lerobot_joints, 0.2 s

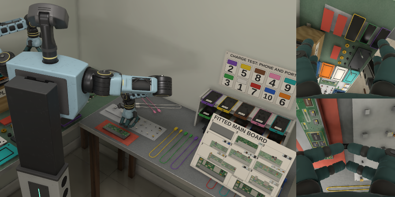R joints 80 65 -120 116 -115 62 -95, 349 -287 879, -3 -8 -100, 90 -43 0, 4, tips 19 -10 109, 19 10 109, -19 8 108, -19 -8 109. L joints 116 73 -102 113 102 -98 130, 418 320 1177, 0 0 -100, 0 -100 0, 112, tips 19 66 131, 19 -66 131, -19 -66 131, -19 66 131. Torso joints 821. Base. Camera -1015 -670 1982, 83 18 -53, 25 -96 7
{"right_j1.pos": 79.9, "right_j2.pos": 64.9, "right_j3.pos": -120.0, "right_j4.pos": 116.3, "right_j5.pos": -114.9, "right_j6.pos": 62.5, "right_j7.pos": -94.6, "right_grip.pos": 4, "right_thumb_x.pos": 18.5, "right_thumb_y.pos": -9.8, "right_thumb_z.pos": 109.3, "right_index_x.pos": 18.6, "right_index_y.pos": 10.5, "right_index_z.pos": 109.1, "right_middle_x.pos": -18.6, "right_middle_y.pos": 8.1, "right_middle_z.pos": 108.3, "right_ring_x.pos": -18.6, "right_ring_y.pos": -8.0, "right_ring_z.pos": 108.6, "left_j1.pos": 115.6, "left_j2.pos": 73.4, "left_j3.pos": -102.4, "left_j4.pos": 113.2, "left_j5.pos": 101.5, "left_j6.pos": -98.3, "left_j7.pos": 129.9, "left_grip.pos": 100, "left_thumb_x.pos": 18.6, "left_thumb_y.pos": 66.1, "left_thumb_z.pos": 131.0, "left_index_x.pos": 18.6, "left_index_y.pos": -66.1, "left_index_z.pos": 131.0, "left_middle_x.pos": -18.6, "left_middle_y.pos": -66.1, "left_middle_z.pos": 131.0, "left_ring_x.pos": -18.6, "left_ring_y.pos": 66.1, "left_ring_z.pos": 131.0, "t1.pos": 821.1, "forward.pos": 0.0, "left.pos": 0.0, "turn_left.pos": 0.0}

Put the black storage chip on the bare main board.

{"right_j1.pos": 79.6, "right_j2.pos": 70.3, "right_j3.pos": -121.9, "right_j4.pos": 123.9, "right_j5.pos": -120.0, "right_j6.pos": 63.7, "right_j7.pos": -94.9, "right_grip.pos": 2, "right_thumb_x.pos": 18.5, "right_thumb_y.pos": -8.8, "right_thumb_z.pos": 108.5, "right_index_x.pos": 18.6, "right_index_y.pos": 9.7, "right_index_z.pos": 108.3, "right_middle_x.pos": -18.6, "right_middle_y.pos": 8.2, "right_middle_z.pos": 108.2, "right_ring_x.pos": -18.6, "right_ring_y.pos": -8.2, "right_ring_z.pos": 108.4, "left_j1.pos": 115.5, "left_j2.pos": 73.2, "left_j3.pos": -102.5, "left_j4.pos": 113.0, "left_j5.pos": 101.5, "left_j6.pos": -98.2, "left_j7.pos": 129.8, "left_grip.pos": 100, "left_thumb_x.pos": 18.6, "left_thumb_y.pos": 66.1, "left_thumb_z.pos": 131.0, "left_index_x.pos": 18.6, "left_index_y.pos": -66.1, "left_index_z.pos": 131.0, "left_middle_x.pos": -18.6, "left_middle_y.pos": -66.1, "left_middle_z.pos": 131.0, "left_ring_x.pos": -18.6, "left_ring_y.pos": 66.1, "left_ring_z.pos": 131.0, "t1.pos": 821.0, "forward.pos": 0.0, "left.pos": 0.1, "turn_left.pos": 0.0}
